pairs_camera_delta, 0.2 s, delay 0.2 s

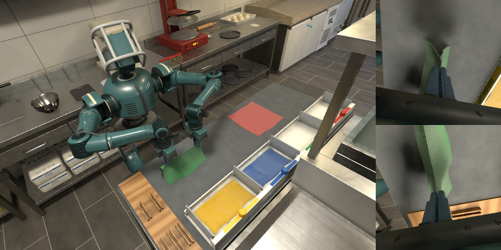R -92 174 973, 9 76 65, 64 45 -62, 2. L 45 96 1043, 8 75 66, 63 47 -62, 2. Base. Camera 876, -9 -75 -65

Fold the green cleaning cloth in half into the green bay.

R: position x=+9 y=-14 z=-33 rotation rx=-1.9 ry=+1.0 rz=-0.8 grip=+3 | L: position x=+10 y=-14 z=-33 rotation rx=-2.1 ry=+1.3 rz=-1.2 grip=+3 | base forward=+0 left=+0 turn_left=+0.0
